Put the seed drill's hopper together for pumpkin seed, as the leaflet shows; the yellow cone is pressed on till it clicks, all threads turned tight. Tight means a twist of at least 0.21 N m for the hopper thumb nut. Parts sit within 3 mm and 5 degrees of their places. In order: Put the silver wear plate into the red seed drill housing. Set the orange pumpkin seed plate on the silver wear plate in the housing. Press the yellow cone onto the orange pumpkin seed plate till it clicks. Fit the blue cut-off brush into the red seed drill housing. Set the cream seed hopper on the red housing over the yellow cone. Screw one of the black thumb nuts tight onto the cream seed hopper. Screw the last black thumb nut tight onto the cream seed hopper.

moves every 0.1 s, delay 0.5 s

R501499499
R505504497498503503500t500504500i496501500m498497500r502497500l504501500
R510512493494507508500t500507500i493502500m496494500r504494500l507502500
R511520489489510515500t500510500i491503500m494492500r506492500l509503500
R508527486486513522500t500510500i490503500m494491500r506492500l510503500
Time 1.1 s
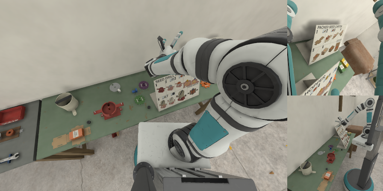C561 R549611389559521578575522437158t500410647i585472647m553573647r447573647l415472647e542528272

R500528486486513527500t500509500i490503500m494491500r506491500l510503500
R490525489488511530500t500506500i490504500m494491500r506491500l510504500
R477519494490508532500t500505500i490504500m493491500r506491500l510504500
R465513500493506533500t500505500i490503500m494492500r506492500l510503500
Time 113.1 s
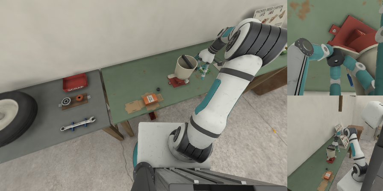C561 R597655393471596498405472512021t500481645i598468641m513515646r490515645l400468640e573549313

Ri498501501m476474474
Rt501528480i497501502m479477478r515478482
R499498498500497501500t500513493i499500501m490489493r507490494l499500500
R499498498500494501500t500499500i501500500m500500501r500500501
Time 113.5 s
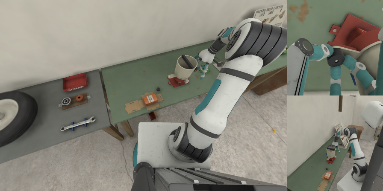C561 R598655393472596498405472516021t500482645i600467640m513515646r490516645l402469641e573549313

R500498498501490501500m501500500r500501500
R500499498502486502500m501500499
R501499499502483503500t500501499m501500499r501501499l501500501
R502499500502482503500t500499499i501499499m502502499r500501499l500500501
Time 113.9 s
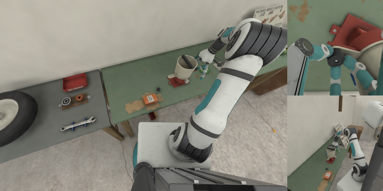C561 R598655393472596498405472515022t500481645i597469641m513515646r490515645l402469641e573549313

R502499501503477504500t500497499m503504500r499503499l501500501
R501499500504471504500t500496500r499503499
R500499500505468503500t500498500i499500500m502502500
R499499500505469503500t500501500
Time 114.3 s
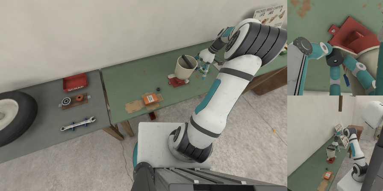C561 R598655393470595495405470498026t500479646i599468641m513516647r488517646l402469641e574550314

R499499500504479502500t500501500m500499500r501500500l499500500
Rt500499501i506498496m500501500r499500501l493498495
R500499499500499500500t500498501i510497493m500502500l490497493
Rt500497501i511497491r498501501l492497494
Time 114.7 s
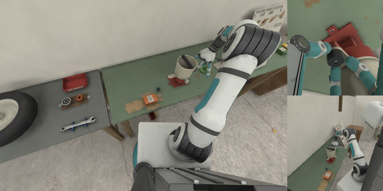C561 R598654393468594487414466461033t500476645i600467640m516519647r486520645l402469642e576554317

Rt500499501i510497492m498500500r499500501l489496490
R499499498501500499500t500503501m496497500r502497500
R499499498502500498500r502496500
R498499498502500497500t500505500m497496500r503496500
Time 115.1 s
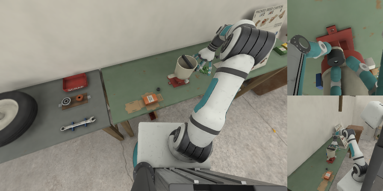C561 R598654393470594484428466440034t500476645i601467639m517520647r486521646l400468640e575555319

R498499498501500497500t500505500m497496500r503496500
R498498499501500498500t500505500m497496500r503496500
Rt500500499m497495500r503495500
Rt500513494i499500501m494491495r506492495l496499497
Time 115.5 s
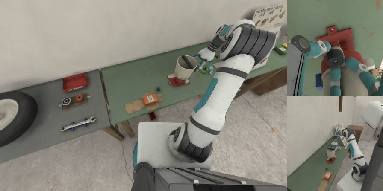C561 R598654393471594484427467440033t500476647i612464630m514520647r486520647l392465633e575555319

R499500499500501500500t500527483i496501504m486481486r513482486l499499499
R500500499499508499500t500537471i494502505m480474475r519474476l502501502
R500499499498516499500t500537471i493502506m480473475r519473476l506502505
R500498498497520499500t500535472i494502505r518473476l506502505
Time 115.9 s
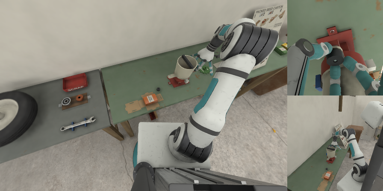C561 R597654393474596486426471439026t500479648i613463629m512517648r488517647l392465633e574553318

R500498498497521499500t500534473i494502505m480473475r517472476l507502505
R500498498497522499500i494502505l506502504
R500498497497522499500i495502504r514471477l505502504
R500498497496522500500t500533474i497501502m477474474l506502504
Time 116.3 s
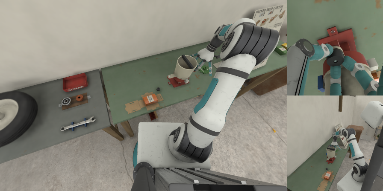C561 R597655393474596487421471446021t500481646i608465633m511515647r490516646l391465633e573553317

R499498497496522500500
R499498497496522500500m476475474r513470477l501500501
R499498497497522501500m475475474r512470477l501500500
R499498497498516501500
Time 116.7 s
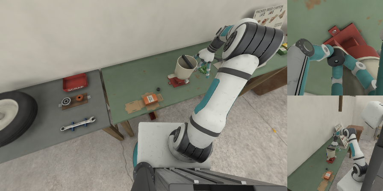C561 R598655393473596492408472474021t500482645i602467639m514514647r493517646l399467639e574551315

hold
Rt501533474r511469477l503501501
Rt501533474m474476473l504501502
R499499499500500500500
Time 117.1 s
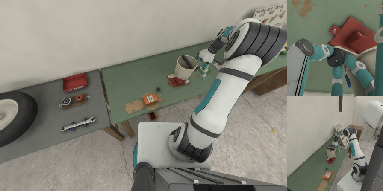C561 R598655393472596496404472506021t500482645i597468642m514514647r493517646l403469642e573550314

Rt501533474r510469477l504501502
Rt501533475
Rt501533475r510468477l503501501
R500499499500500500500t502533475m474476473
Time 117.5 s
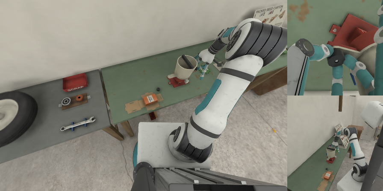C561 R598655393471596498405472515021t500482645i597469642m514514647r493517646l406469643e573549313

Rt502533475
Rt502533475m473476473r510468477
Rt502533475
Rt502533475r509468477
R499499499500500501500t501520488i502499499m485484487r507481489
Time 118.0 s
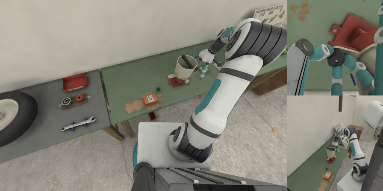C561 R598655393472596498405472515021t500482645i597469642m514514647r493517646l410471645e573549313

R499498498499497501500t500502499i501500500m498498499r501498499
R500498498500493502500t500499500m501500500r500501500
R500498498501489502500m500501500
R501498498501486503500t500500499m500500499r500500499
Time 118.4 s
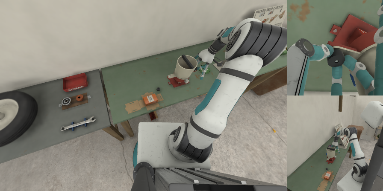C561 R598655393472596499405473514021t500482645i597469642m513515647r492517646l411471645e573549313

R501499499502483503500m500500499r500500499
R502499500503479504500t500497499m503503499r498503499l498499499
R502499500504473504500t500494500i509497493m503506499r495504499l488496494
R501499501504469504500t500493501i508497494r494504500l484495491
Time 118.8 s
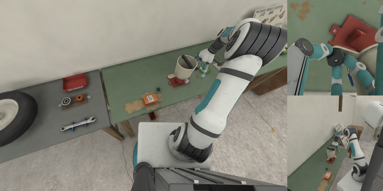C561 R598655393471596497404472508025t500480646i597469642m514515647r491518646l411471645e574550313

R499499500505468503500t500497501i513496490m501504500l485495490
R499499500504474502500m500501501r498500501l489496492
R499499499502487501500i508497493l491497492
Rm499500500l493498494
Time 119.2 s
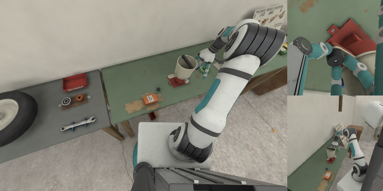C561 R598654393468595492407467482028t500478646i596469643m515517647r489520646l411471645e575552316

Ri504499497
Rl497499498
R500499499501500499500t500503500i508497493m498497500r502497500l496499497
R499499499501500498500t500505500m497496500r503496500
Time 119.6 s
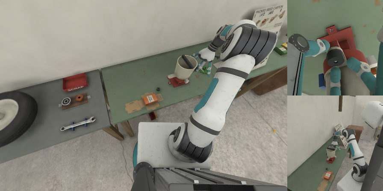C561 R598654393469594484426466442039t500473646i604466637m517522646r484523646l395466635e575555319

R498499498502500497500r503496500
R498499498502500497500t500505500m497496500r503496500
R498498499t500505500i501500499m497496500r503496500
R499499499501500499500t500501500m497496500r503496500
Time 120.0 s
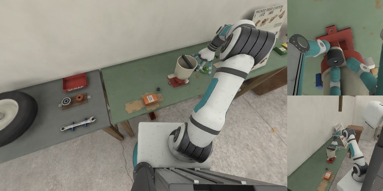C561 R598654393470594483428466440038t500473646i606466635m516522646r484522647l390464632e575556319

Rt500500499m500499500r503495500
Rt500514493i500501500m493490494r507490494l500500499
R499500499499504500500t500528482i498501502m486481485r514481484l502501502
R500500499498513499500t500532478i495502505m483478481r517478480l506502505
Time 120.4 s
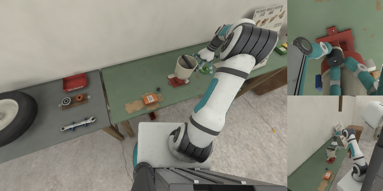C561 R598654393473595486426470439028t500478647i612463630m513518647r487518647l388464630e574553318

R500499498497520499500t500529481i493502505m484480484r515479483l507502505
R500498498497522499500t500527482i493502505l507502505
R500498498497521499500i494502505m483480484r511477484l506502505
R500498497497522499500t500529479i494502504m479479481r511474481l506502504
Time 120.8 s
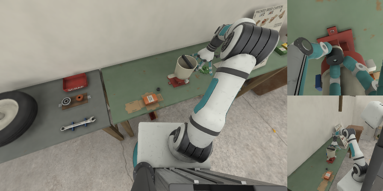C561 R598654393474596486426471439024t500479647i611464631m512516647r488516648l389464631e574553317

R500498497496522500500t500532475i493502504m476478477r511470478l506502504
R500498497496522500500t500533474i496501503m474478476r511469477l504501502
R499498496496523500500i495501503m473478476r509468477l504501502
R499498496496523500500t501532475i496501502m471479475l504501502
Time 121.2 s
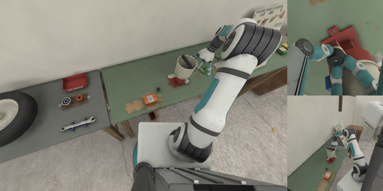C561 R597655393473596490413471460022t500482645i603467637m514514646r492517646l397467637e574552316

R499498497497518501500t501532475i500500499r508467476l504501502
R499498497498510501500t501532475i500500499l504501502
Rt501532475i498501501r508466476l504501502
Rt502532476i495502503m471479475
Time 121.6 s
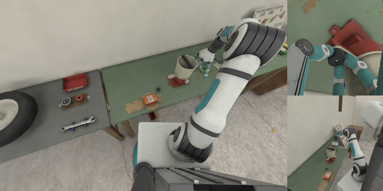C561 R598655393472596494405471490022t500482645i597469642m517512646r496519646l403469642e573550314

Rt502532476r507466476
R500499499500500500500t502532476
Rt502532476m470479475r507465476l501501500
Rt502532476r506465476
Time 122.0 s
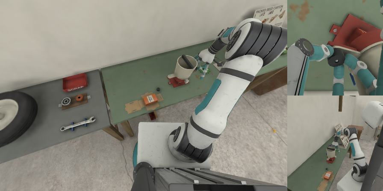C561 R598655393471596498405472515022t500482645i595469642m516513646r495518646l407470644e573549313

Rt502532476m470480475
R499499499500500501500t502522486m480483484r506475485
R499498498500498501500t500506497m495496497r501494497
R499498497500495502500t500499500m501500500r500501500
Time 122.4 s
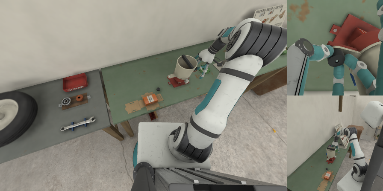C561 R598655393472596498405472514022t500482645i590471645m516513646r495518646l410470645e573549313

R500498498500490502500m500501500
R500499498501486502500m500501500
R501499499502483503500t500500499m500500499r500500499
R502499500503480504500t500497499m502502499r499502499
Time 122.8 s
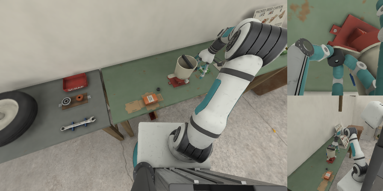C561 R598655393472596498405472513022t500482645i590471645m515514646r494518646l411471645e573549313

R502499500504475504500t500494500i510497495m502505500r495504499l491497495
R501499500504470504500t500493501i516495490m501506500r493503499l484495491
R500499500504468503500t500496502i516495489m500505501r493502500l486495492
R499499500504472502500t500499501i509497493m499502500r496500500l488496492
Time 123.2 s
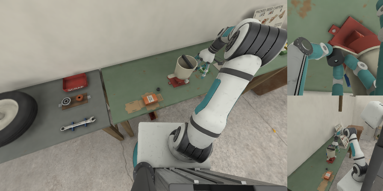C561 R598655393470595495404470499026t500480645i590471645m516516647r492520647l411471645e574550314

R499499500503484501500i507498495m499501500r499499501l490497492
Ri506498495l492497493
hold
Ri506498495r500499500l497499497
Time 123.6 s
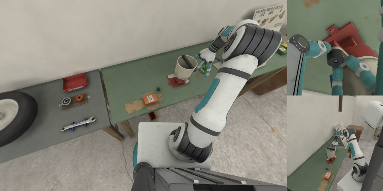C561 R598654393468594488414466462035t500474645i598468641m517519646r488523646l404469641e576554318

Rt500502500i505498495m498499500r501498500
R499499498501500499500t500504500m497496500r503496500
R498499498502500497500t500504500r503496500
R497498498502500497500t500504500m497496500r503495500
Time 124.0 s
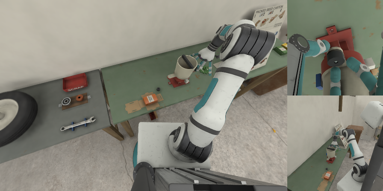C561 R598654393470594484428466440038t500473646i606466635m516522646r484523647l390465632e575556319

R497498498501500497500t500504500m497496500r503495500
R499499499t500504500m497496500r503495500
Rt500499500m497496500r503495500
Rt500503498m498498498r502497498
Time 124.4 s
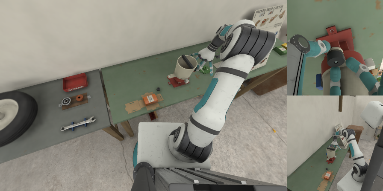C561 R598655393471594484427467440035t500475646i612464630m515521647r485521647l388463629e575555319

R500500499500503500500t500518490i497501503m490487491r510486490l503501503
R500500499499511499500t500531479i495502505m484478481r517477480l505502505
R500499499498518499500t500536472i494502505m480473476r520472475l506502505
R500499498497521499500t500534473i494502505r518472475l506502505
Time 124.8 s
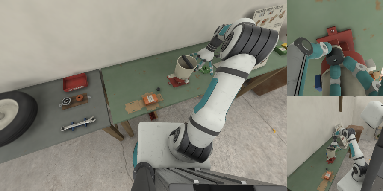C561 R597654393475596486426471439026t500478647i612463629m512517647r488516647l387463629e573553318

R500498497497522499500t500533475i494502505r516471476l506502505
R500498497497522499500i494502505m477475476r514470476l506502505
R500498496497522500500i494502504m475476475r512469476l506502504
R500498496496523500500i494502504m472478475r509468476l506502504
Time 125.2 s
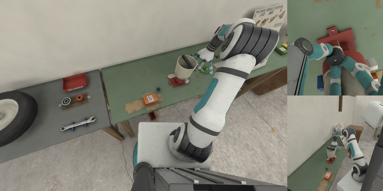C561 R597654393474596487422471445022t500480646i611464631m511515646r490516647l389464631e573553317

R500498495496523500500t501532475i494502504r507467477l506502504
R499498498496523501500t501532476i493502504m472480477r507465476l507502504
R499498500497520501500t501531477m474482478r508464475
R499498500498512501500t501531477m473483478r507463474
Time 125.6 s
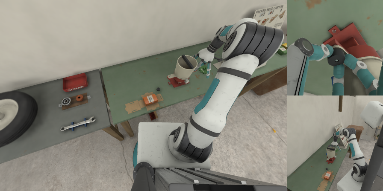C561 R597655393473596492408472473022t500482645i604466637m516512646r496518646l396466637e573551315

R499498499t502531477i497501501m471484478r507462473l503501502
Rt502531477i497501501m471485479l503501502
Rt502530478i497501501m475486481r507461472l503501501
R500500500500500500500t502530477i498501501m475487481l501500500
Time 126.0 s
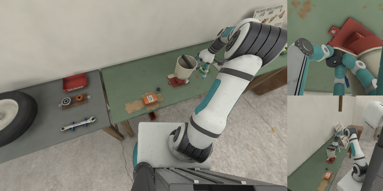C561 R598655393472596496404472506021t500483644i597469642m515510645r497520646l403469642e573550314

Rt502530477r507460471
Rt502529478m477488482r507460470l501500500
R500499503t502528479m478488483
R500499503501499501500t502522485m486488488r509467477
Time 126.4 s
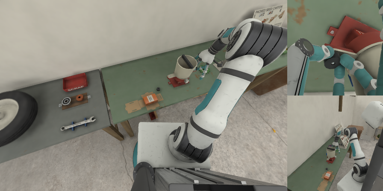C561 R597655392471596497405472516017t500484644i591470644m512508644r496519646l408470644e574549313

R500498505502493501500t501508496m494497497r504489495l499500500
R500498507503487501500t500500499m500501500r500501500
R500498507503484501500t500500499
R501497506503484501500t500500499m499500498r499500499
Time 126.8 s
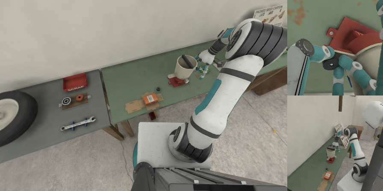C561 R597655391471596497405472516015t500485643i589471645m509508643r494519646l410471645e573549313

R501494505503485501500m498499498r499499499
R503489503503488500500t500499499m497500497r497500499
R509479505503493499500t500493500i508497496m499506498r492504499l493497496
R512470507504498498500t500488502i513496492m502511499r490505500l487496492
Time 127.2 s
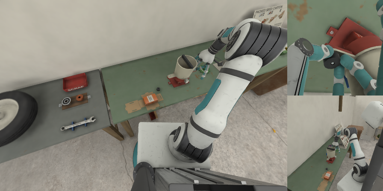C561 R598655392471596495404471503021t500482644i589471645m512510645r494521647l410471645e574550314

R501459511512503495500t500491502i515495490m505511502r492504500l484495489
R486450514520507491500t500495502i513496491m504507503r495501501l487496491
R477445515524508490500t500499501i509497493l489497492
R474446516525508492500t500500501i506498495l493498494
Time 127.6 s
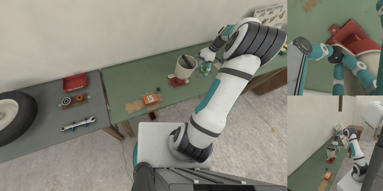C561 R599652393472596493406471484023t500481643i589471645m513512644r493521646l409471645e574551315

R471450516524509494500i505498496
R465455514522509497500l498499498
R456463511518507501500i503499498
R449473507512506504500r499500500
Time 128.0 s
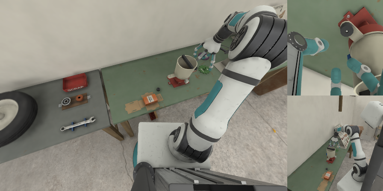C561 R597633400482597515402484485043t500470646i605466635m517523646r484525646l393465634e568542305

R445486502505505506500i501500499
R443498497499504508500
R445510489494504508500
R449518480491503507500
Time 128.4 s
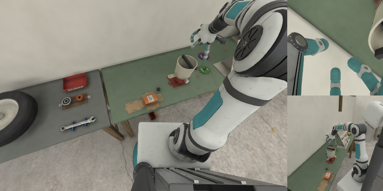C561 R584612408493587549400495494043t500470646i612464630m517524647r483525647l390464632e556531287

R458526471489502505500
R467533466487502504500
R474537462486501503500
R479538460486500502500
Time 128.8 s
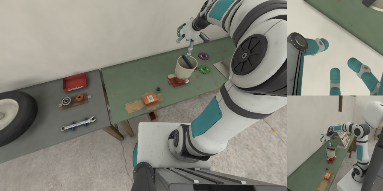C561 R559608409490584554401486502043t500470646i612464629m517524647r482525647l387463629e550529279

R481538460487500500500
R481539460486500500500
R480540460486500499500
R481540461487499499500
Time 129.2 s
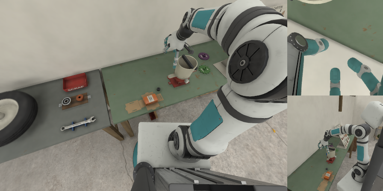C561 R542621396486591539402481509043t500470646i613464629m517524647r482525647l387463629e548528276

R484541464488499499500
R488541470490500498500
R495538481493500499500
R501533491497499500500
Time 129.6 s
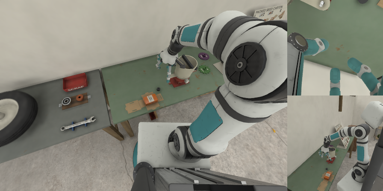C561 R532639378485597520402482513043t500470646i613464629m517524647r482525647l387463629e546528277

R503519497
R502505498500500500500
hold
hold
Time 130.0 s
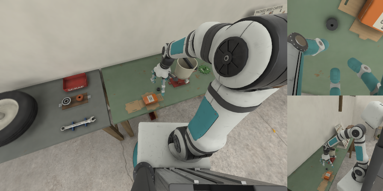C561 R526657364488599504402488515043t500470646i613464629m517524647r482525647l387463629e544530283

R503510500t500501500m499499500r501498500
R506520499t500505498i499500501m497496498r503496498l501500501
R507524499t500501500i500499500m499499500r501499500l501500500
R507523499t500505498i499500501m497496498r503496498l501500501
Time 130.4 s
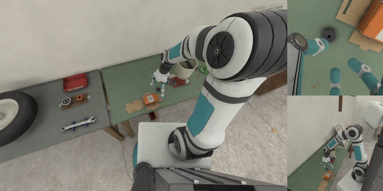C561 R526664362488599502402488515043t500470646i613464629m517524647r482525647l387463629e543531288

R506520499t500510496i494502505m494492496r506492496l503501503
R504517499t500499501i500501500m501501501r500500501l497499497
R503510499i501500499r498503502l497499497
hold
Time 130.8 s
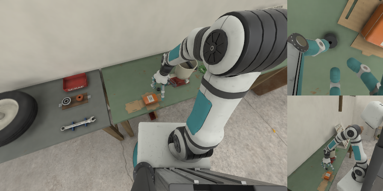C561 R527670362488599502402488515038t500473646i613463629m516522646r484522646l387463629e543532292

hold
Rt500497501
Rt500500501m499498500r501498500
Rt500504501m497496500r503496500
